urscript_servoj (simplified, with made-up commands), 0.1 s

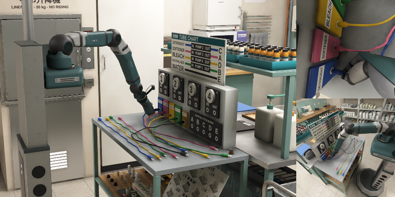R joints -26 81 73 -9 148, 686 309 48, 66 67 -35, 0 -47 -89, 0, tips 11 43 122, 17 52 125, 6 45 63. Torso joints 880. Camera -385 -2023 707, 40 89 -22, 91 -41 0
servoj([-0.4507, 1.4119, 1.2701, -0.1634, 2.5902])
rq_move(255)
set_thumb([0.011, 0.043, 0.122])
set_index([0.017, 0.052, 0.125])
set_middle([0.006, 0.045, 0.063])
set_torso([0.880])

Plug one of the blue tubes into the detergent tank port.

servoj([-0.4499, 1.4112, 1.2745, -0.1694, 2.5898])
rq_move(254)
set_thumb([0.017, 0.053, 0.117])
set_index([0.019, 0.039, 0.117])
set_middle([0.006, 0.044, 0.066])
